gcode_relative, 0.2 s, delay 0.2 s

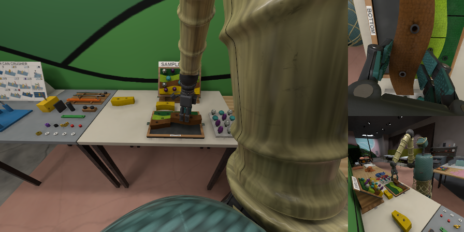R 540 -335 103, 0 0 -100, 71 -71 0, 56. Base. Head -28 41. Camera 125 -40 535, 67 -35 -66, -47 -88 0

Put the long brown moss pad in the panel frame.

G91 G1 X-0.6 Y0.1 Z-3.9 A0.0 B0.0 C0.0 S44.6
